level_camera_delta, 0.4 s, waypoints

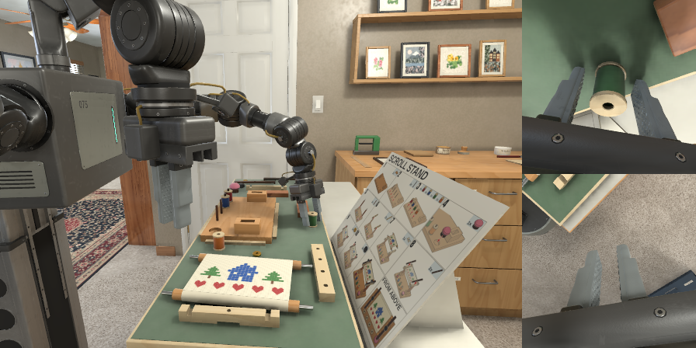R -110 135 336, -1 100 0, 82 0 -57, 18. L 158 361 842, 17 97 -20, 76 0 65, 50. Base. Camera 399, 0 24 97, 100 1 0

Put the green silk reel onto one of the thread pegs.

R500500500 L500500500501501500450 B500500500
